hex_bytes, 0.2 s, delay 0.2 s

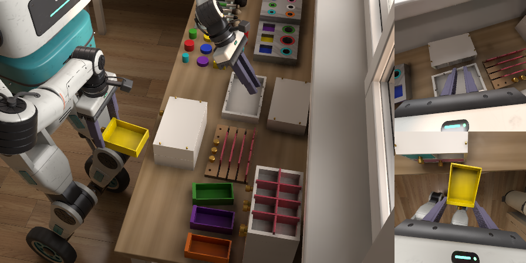R -238 1004 853, 3 100 4, -36 5 -93, 77. L 169 1009 1029, 52 81 -26, -38 -5 -92, 21. Base. Camera 1090, 0 76 65, 100 0 0

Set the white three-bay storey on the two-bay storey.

8217C18157EC80F7A57A080F7B58238448027BFD6E800800800
